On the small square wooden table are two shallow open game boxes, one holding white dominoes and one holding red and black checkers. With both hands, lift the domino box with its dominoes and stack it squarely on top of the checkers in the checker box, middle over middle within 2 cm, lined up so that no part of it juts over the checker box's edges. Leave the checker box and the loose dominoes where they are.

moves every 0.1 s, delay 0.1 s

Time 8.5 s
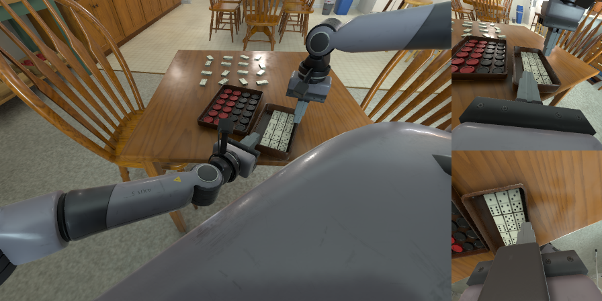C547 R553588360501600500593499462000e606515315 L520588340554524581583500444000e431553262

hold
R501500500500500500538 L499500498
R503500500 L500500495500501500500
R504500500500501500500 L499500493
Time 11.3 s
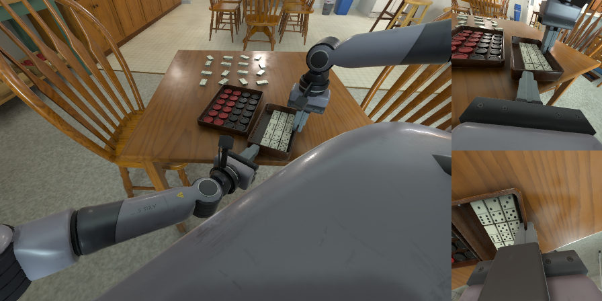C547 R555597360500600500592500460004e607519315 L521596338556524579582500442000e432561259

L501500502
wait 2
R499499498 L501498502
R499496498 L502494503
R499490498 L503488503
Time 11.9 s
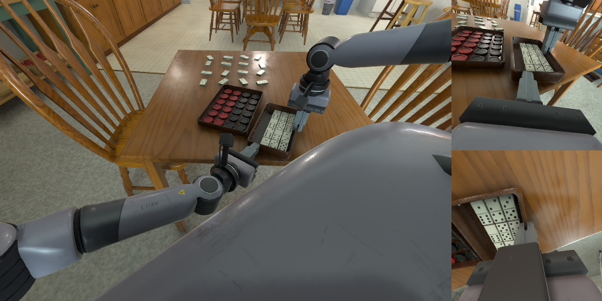C547 R556596361500600500591500459004e607519315 L521596339556524579582500442000e432561260

R498484498 L503482502
R494481501 L500479504
R489481506 L495479509500500500500
R483485512 L488483515500499500500
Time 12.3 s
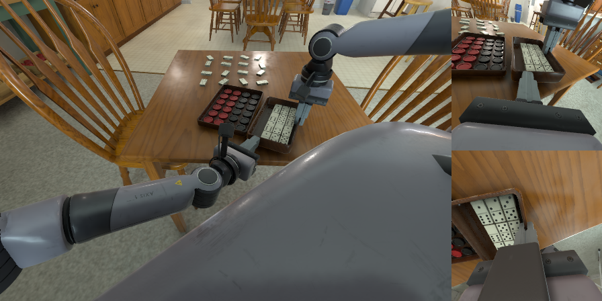C547 R555590362500600500591500460004e607517315 L520590340555525580582500443000e431555261

R476489518501497500500 L482488520501499500500
R469494524 L475493525501498500500
R464497528501496500500 L470496530501497500500
R462499531 L468497531500497499500
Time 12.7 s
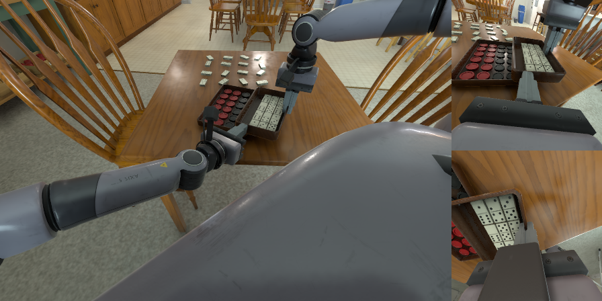C547 R545586371500600500592500460004e598512322 L511586349553525581584500446000e429551262

R461500531501496500500 L468498531500497499500
R462499530501496500500 L468498530501497500500
R466499527501496500500 L472498528501497500500
R471499522 L477498523500497500500
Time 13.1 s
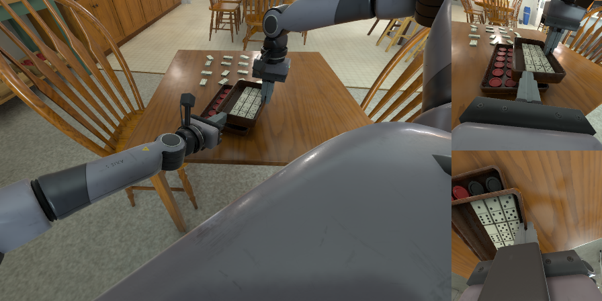C547 R531586384500600499593500463004e578508332 L497586361549524584586500449000e428552261

R478499514501497500500 L485498517
R485500508 L492499511501499500500
R490503503 L497502506
R494504500500497500500 L501502503
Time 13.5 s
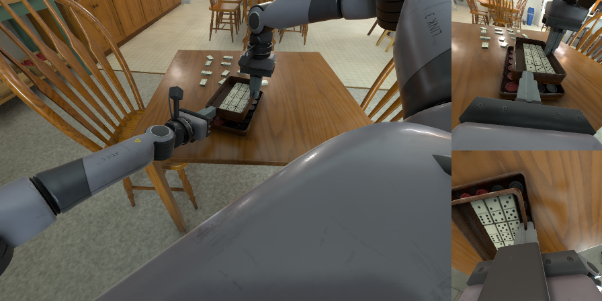C547 R524586390500600500593500464004e566510336 L490586367547525585588500452000e429553261

L503500502
hold
hold
R496504498500497500500 L504502501500500500500
R496508499500496500500 L504507501500499500500
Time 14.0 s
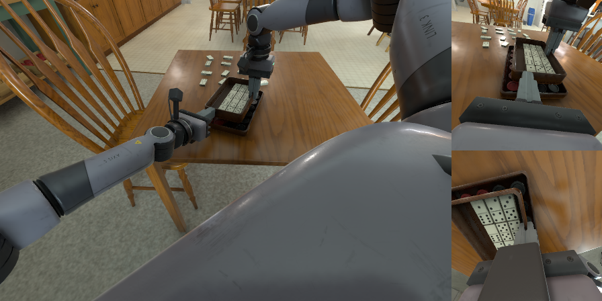C547 R523587390500600500593500464004e565511336 L490587368547524585588500452000e430554261

R497511499500496500500 L504510501
R497510499 L504509500
R497508498 L503507500501500500500
R497506498 L502505500
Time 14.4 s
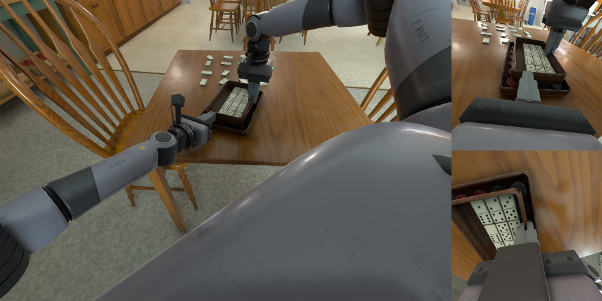C547 R523592391500600500594500465004e564513337 L490591367545525586588500453000e431558260

R497504498 L502503500
R497503498 L502501500
R497502498500498500500
hold
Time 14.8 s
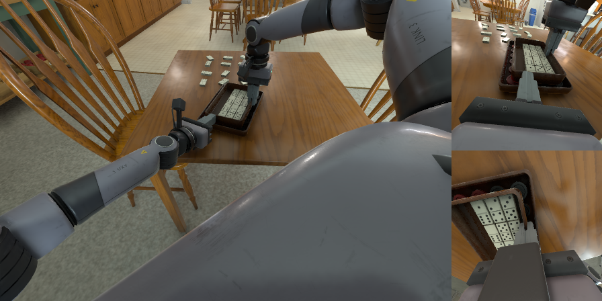C547 R523593391500600500594500466004e564513338 L490593367545524586589500454000e431560260

R498502498
hold
R498502498500498500518
hold
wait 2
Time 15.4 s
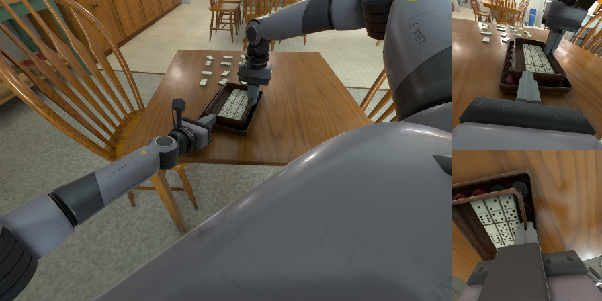C547 R523593391499600500594501467018e564513337 L490593367545524586589500453000e431560260

R500500500 L501500499
R500493500 L500497496
R500484500500500499538 L497492492
R500471500 L493483485
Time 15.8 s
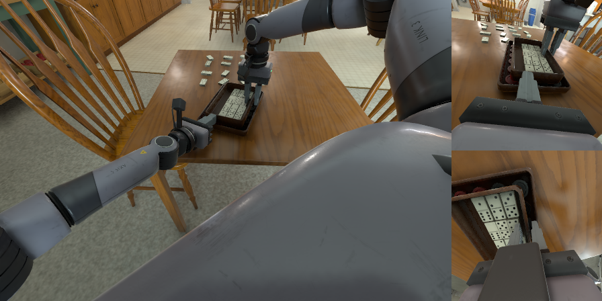C547 R522592390500600500595500468037e564513337 L490592366545524586588500453000e431560260

R499461500500500500500 L490477478500500500540
R499455500 L488473473500500500540
R500457500 L488472471500500500540
R501465500 L489476475500500500540
